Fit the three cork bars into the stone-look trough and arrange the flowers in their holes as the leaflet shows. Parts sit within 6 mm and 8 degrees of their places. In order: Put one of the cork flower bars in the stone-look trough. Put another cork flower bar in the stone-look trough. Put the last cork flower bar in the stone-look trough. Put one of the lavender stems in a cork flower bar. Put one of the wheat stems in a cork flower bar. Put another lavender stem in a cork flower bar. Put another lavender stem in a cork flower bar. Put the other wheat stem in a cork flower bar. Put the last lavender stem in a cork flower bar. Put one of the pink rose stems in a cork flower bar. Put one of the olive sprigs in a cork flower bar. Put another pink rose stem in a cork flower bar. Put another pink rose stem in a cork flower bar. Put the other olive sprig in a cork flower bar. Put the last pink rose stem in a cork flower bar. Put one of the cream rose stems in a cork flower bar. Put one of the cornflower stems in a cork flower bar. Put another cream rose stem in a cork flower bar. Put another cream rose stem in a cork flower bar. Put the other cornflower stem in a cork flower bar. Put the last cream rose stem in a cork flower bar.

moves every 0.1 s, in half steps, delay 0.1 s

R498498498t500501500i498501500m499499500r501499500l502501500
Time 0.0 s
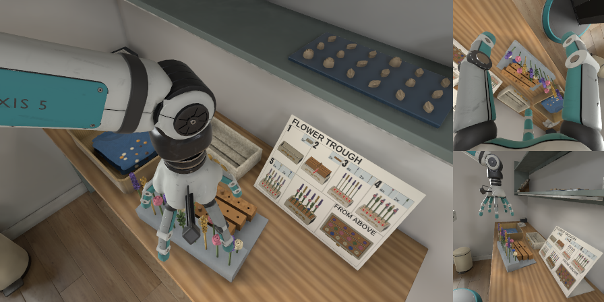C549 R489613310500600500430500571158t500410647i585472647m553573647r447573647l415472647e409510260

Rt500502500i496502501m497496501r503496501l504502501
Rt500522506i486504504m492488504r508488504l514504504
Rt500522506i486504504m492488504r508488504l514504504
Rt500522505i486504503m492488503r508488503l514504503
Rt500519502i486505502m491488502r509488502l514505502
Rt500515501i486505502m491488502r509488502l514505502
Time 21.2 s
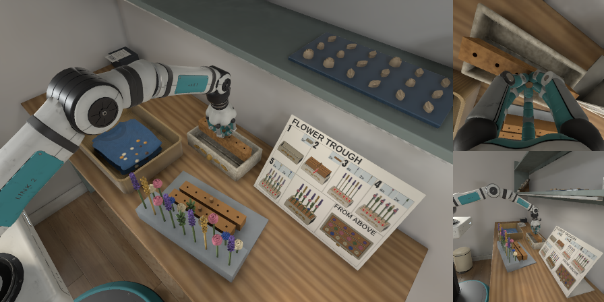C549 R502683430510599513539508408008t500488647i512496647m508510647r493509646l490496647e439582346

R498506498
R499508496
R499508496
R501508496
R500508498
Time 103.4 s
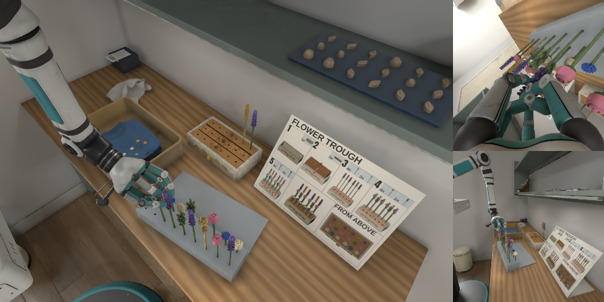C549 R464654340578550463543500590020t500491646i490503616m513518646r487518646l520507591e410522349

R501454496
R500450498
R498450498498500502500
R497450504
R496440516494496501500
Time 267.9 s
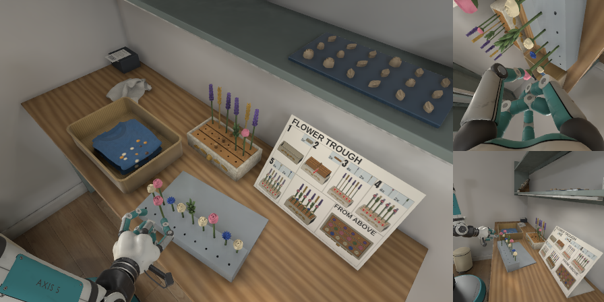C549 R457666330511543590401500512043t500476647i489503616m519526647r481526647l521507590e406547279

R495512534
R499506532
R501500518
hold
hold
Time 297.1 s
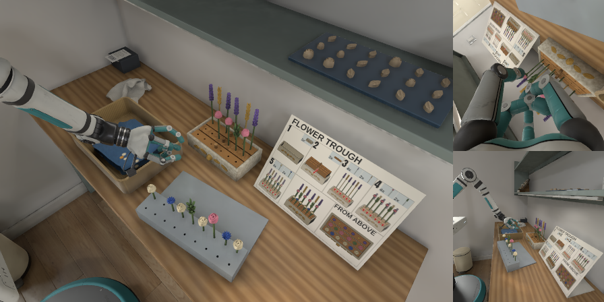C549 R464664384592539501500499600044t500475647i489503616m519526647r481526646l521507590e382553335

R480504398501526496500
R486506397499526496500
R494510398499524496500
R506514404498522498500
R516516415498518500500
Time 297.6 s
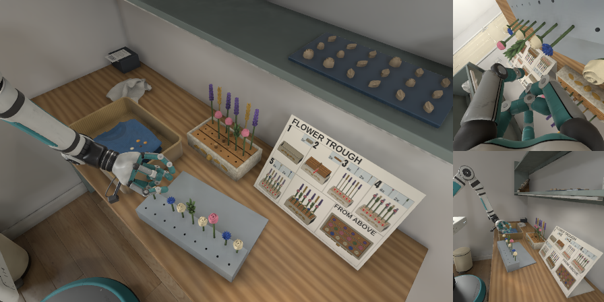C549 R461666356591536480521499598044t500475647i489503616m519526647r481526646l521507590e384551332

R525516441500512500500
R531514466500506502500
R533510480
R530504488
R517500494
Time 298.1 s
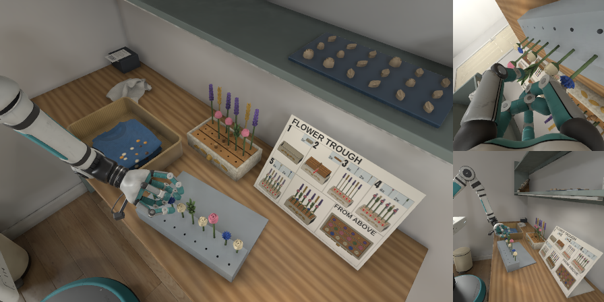C549 R469670347590536475527500596044t500475647i489503616m519526647r481526646l521507590e390553331

hold
hold
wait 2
R511500493
R521498491
R526498490498500498500
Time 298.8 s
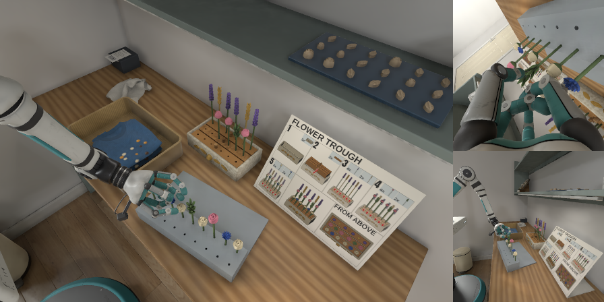C549 R471670346590536475527500596044t500475647i489503616m519526647r481526646l521507590e391553331

R525498492
R521498493
R517498492
R515498492
R511498495
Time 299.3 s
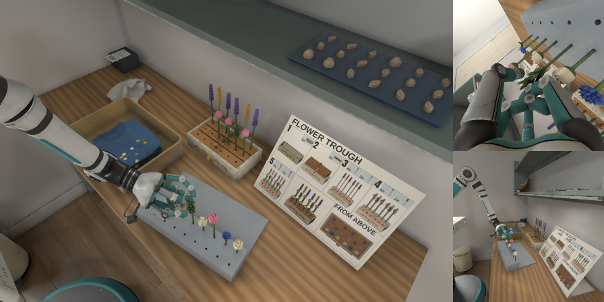C549 R477670345590535475527500596044t500475647i489503616m519526647r481526646l521507590e394554330

R505498497
hold
hold
Rt500503501m498498500r501498500
Rt500504500
Rt500505500m498497500r502498501
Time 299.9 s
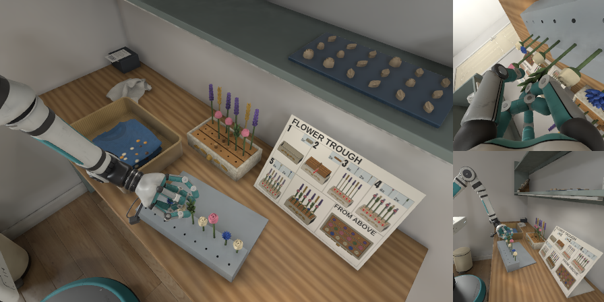C549 R479670344590535475527500596040t500478647i489503616m518525647r482525646l521507590e395554329

Rt500505500m498496499r502498500
Rt500505500m498496499r502497500
Rt500505500m497496499r502496499
Rt500505499m497497499r502496499
Rt500505499m497496499r503496499
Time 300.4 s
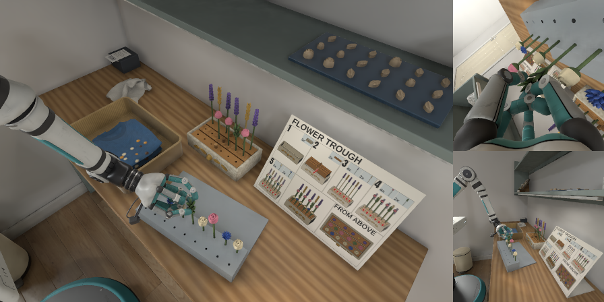C549 R479670344590535475527500596029t500485647i489503616m515521646r484521646l521507590e395554329

Rt500505499
Rt500505499r503497499
Rt500505499r503496499
Rt500506498
hold
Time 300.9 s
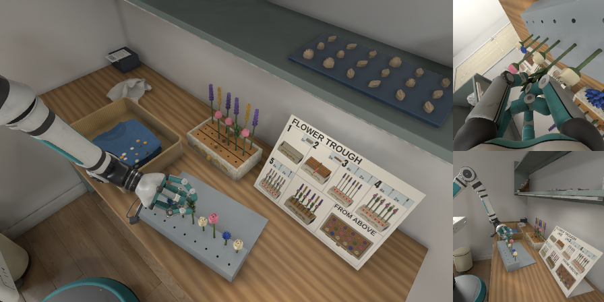C549 R479670344590535475527500596025t500487648i489503616m514520646r486519646l521507590e395554329

R499498496
R497492495
R497476495
R499462496
R501454496
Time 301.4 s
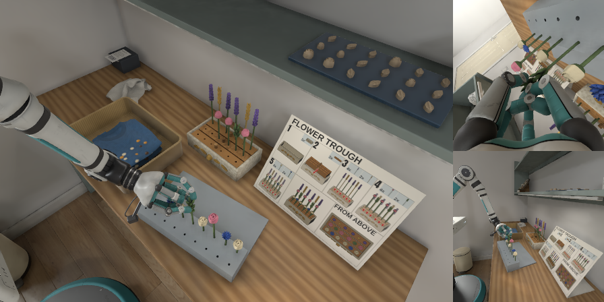C549 R478666344590535475527500596025t500487648i489503616m514520647r487519646l521507590e394553328

R500452498
R502450500
R503450505498500498500
R511450524497498495500
R515452549497496493500
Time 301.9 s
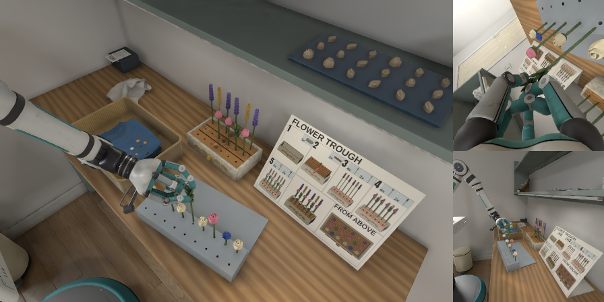C549 R479653345591534475526501596024t500487648i489503616m514520646r487519646l521507590e387546320

R512458574499492496500
R507466592500490498500
R506470600502490500500
R504476602504488503500
R503482604504488503500
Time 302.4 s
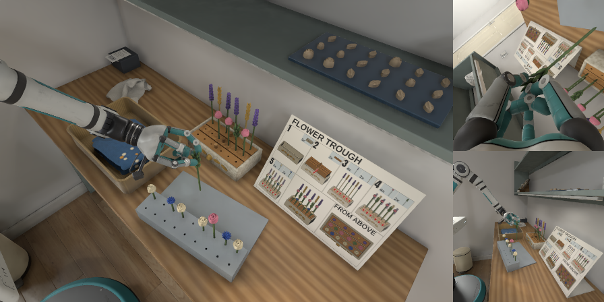C549 R482643369593532482519501598024t500487648i489503616m514520646r487519646l521507590e385547324

R503486604504488503500
R503488604503486505500
R502490601503486505500
R502492601504486503500
R503494604504488503500
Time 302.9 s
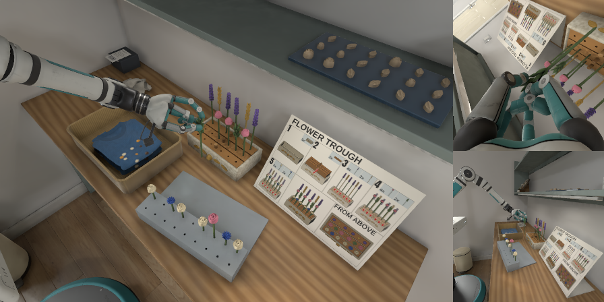C549 R483640399593536494507498600024t500487648i489503616m514520646r487519646l521507590e385552334

R505498604506488503500
R508502602506486503500
R510506600504486501500
R514510597502488498500
R521516578499492496500
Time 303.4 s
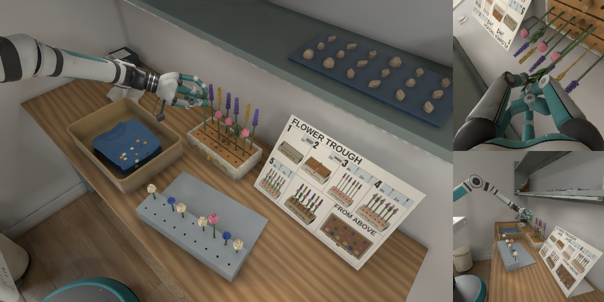C549 R485642432593537506495495600024t500487648i489503616m514520646r487519646l521507590e388568349

R525522552495494493500
R517526525497496493500
R507530505499498496500
R502530498
R500526498
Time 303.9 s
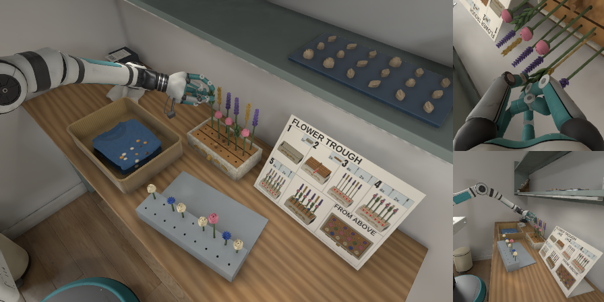C549 R489650440594534507493499600024t500487648i489503616m514520646r487519646l521507590e391579355

R501516496
hold
hold
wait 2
R499502496
R497504495
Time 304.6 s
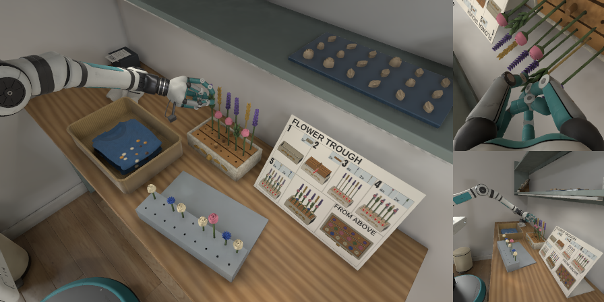C549 R489652440594534507493499600024t500487648i489503616m514520646r487519646l521507590e391580356

R497506495
R498508498
R500508498
R501506496
R501504496
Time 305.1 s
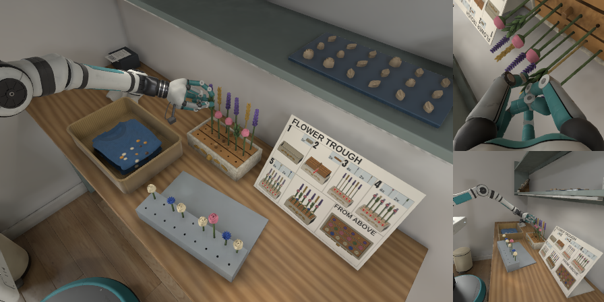C549 R489655440594534507493499600024t500487648i489503616m514520646r487519646l521507590e392581356

R501504496
R500504498
R498504498
hold
hold
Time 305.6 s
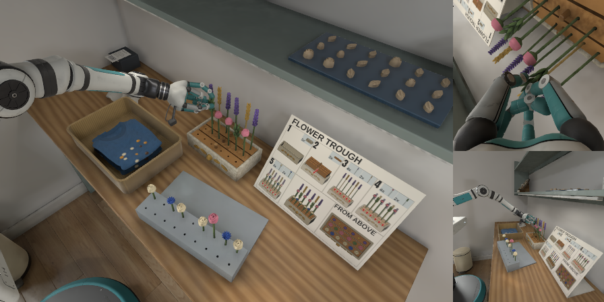C549 R489657440594534507493499600024t500487648i489503616m514520646r487519646l521507590e392582357

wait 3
R501500496
R500504498
R500510498
R500514498
R498520498498500500500
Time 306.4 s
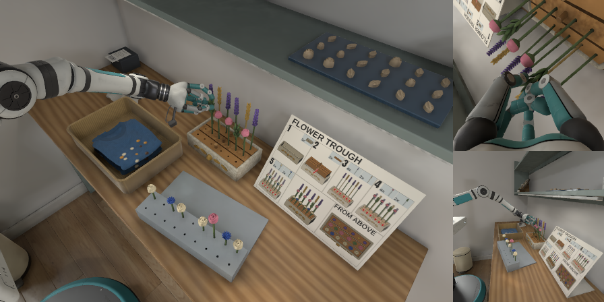C549 R489658440594534507493499600024t500487648i489503616m514520646r487519646l521507590e392583357

R498522498
R498520498
R501518496
R501516496
R501510496
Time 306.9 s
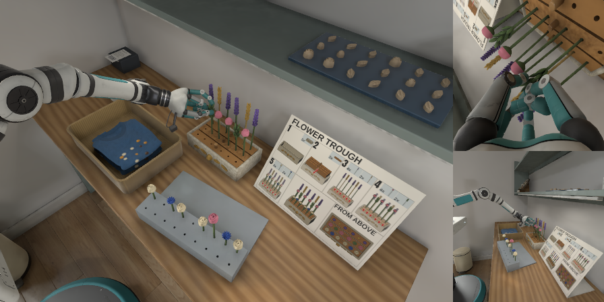C549 R489665440594534507493500600024t500487648i489503616m514520646r487519646l521507590e392587359

R500506498
hold
hold
R499498496
hold
hold
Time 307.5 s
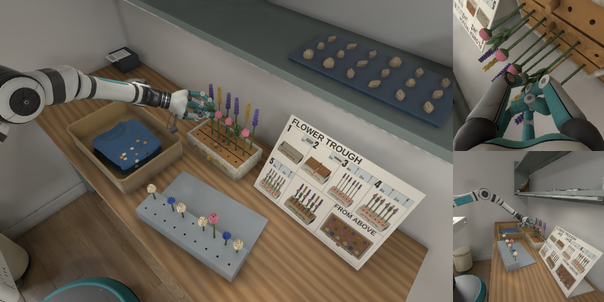C549 R489666440594534507493500600024t500487648i489503616m514520646r487519646l521507590e393588359

R500498498t500496500m502502500r498502500
hold
Rt500496500
Rt500495501m501502500r499502500
Rt500495501m502502500r499502500
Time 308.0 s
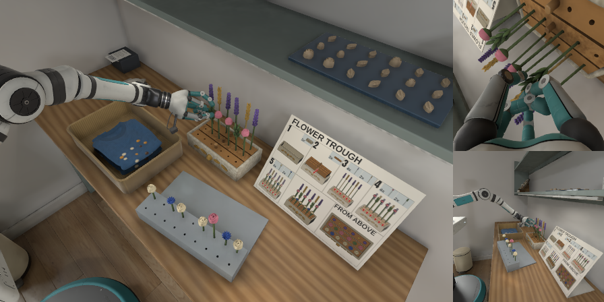C549 R489666440594534507493500600031t500482648i489503616m516522646r485521646l521507590e393588359

Rt500495500m502503500r498502500
Rt500496500m502503500r498503500
Rt500496500m502503500r498503500
Rt500495500r498503500
Rr498503501
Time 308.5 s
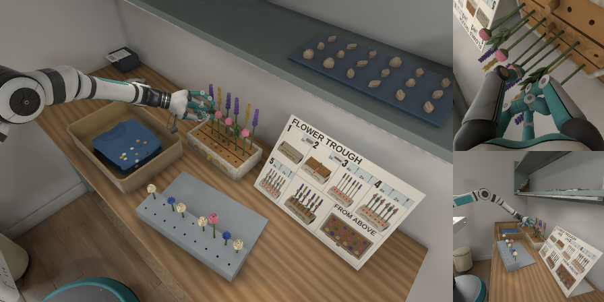C549 R489666440594534507493500600043t500475649i489503616m519526646r482524646l521507590e393588359

Rt500499499
Rt500502498r499501500
R497498495
R482496495
R464494495
R454494493
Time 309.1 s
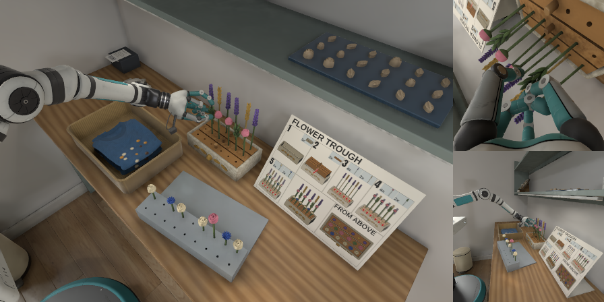C549 R486666440594534507492500600044t500475647i489503616m519526646r481526646l521507590e391586359

R453494487
R450494469500502500500
R449494446502506500500
R456494423502508500500
R465492404500510500500
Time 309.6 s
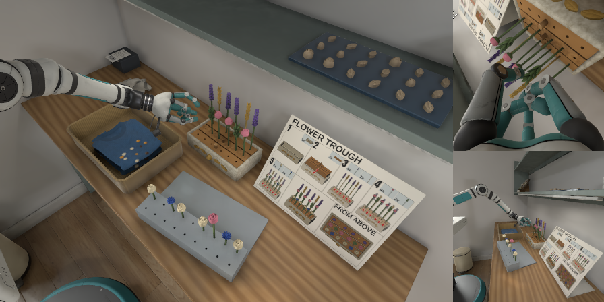C549 R473665434594534506494499600044t500475647i489503616m519527646r481526646l521507590e386578357

R477494392500512500500
R486496389500512500500
R494496390500514500500
R497496391502514500500
R502496389502512500500
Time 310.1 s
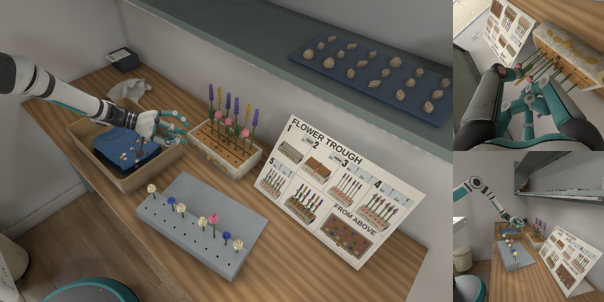C549 R467664405594534497504499600044t500475647i489503616m519527646r481526646l521507590e383564348

R504496389500512502500
R506498390500512502500
R510498390500512500500
R514498391500512500500
R517500393500512500500
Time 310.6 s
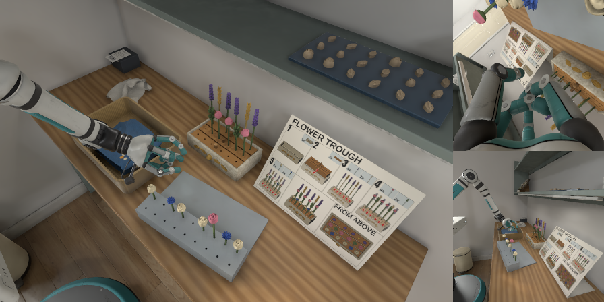C549 R468664372593534487515498599044t500475647i489503616m519527646r481526646l521507590e386554335

R521504394500512500500
R527504397500510502500
R534506402500510502500
R541510411498510502500
R542512435
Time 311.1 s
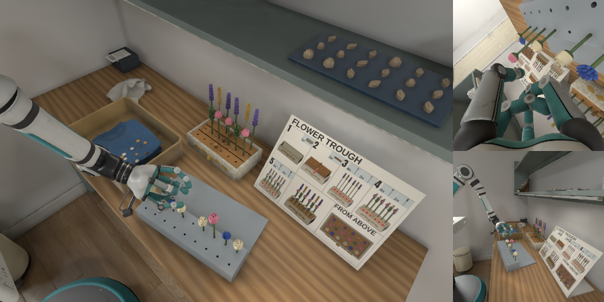C549 R475665346591535478524498597044t500475647i489503616m519527646r481526646l521507590e391551327

R540510461498502502500
R537506479
R530504486
R517502492
hold
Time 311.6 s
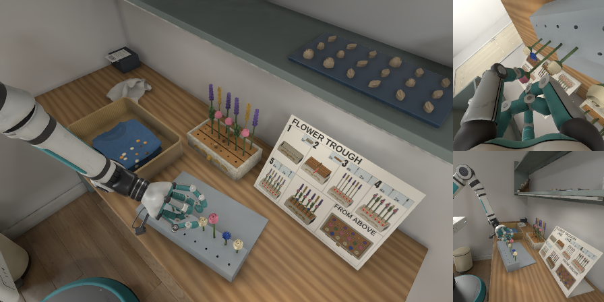C549 R486668336590536475526500596044t500475647i489503616m519527646r481526646l521507590e399553323

hold
hold
hold
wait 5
R508498497
R519496495
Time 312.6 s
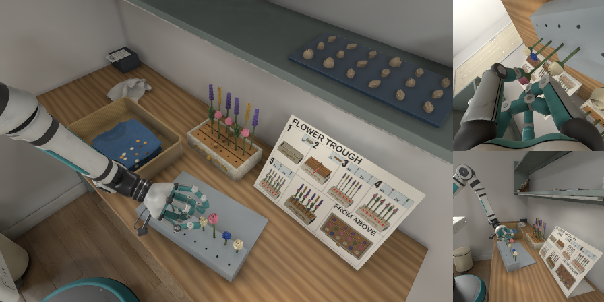C549 R486668336590536475526500596044t500475647i489503616m519527646r481526646l521507590e399553323

R525496492
R526496490
R521498491
R519498493
R515498494
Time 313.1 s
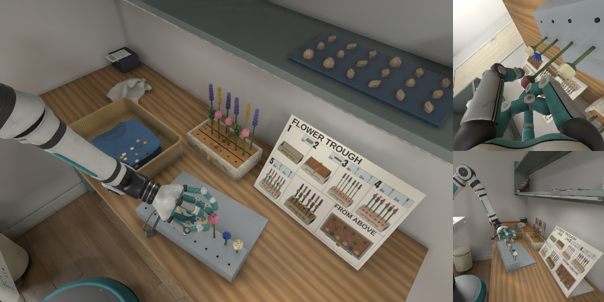C549 R493668334590536475526500596044t500475647i489503616m519527646r481526646l521507590e401554322

R508498497
R505498497
hold
R498500498
hold
hold
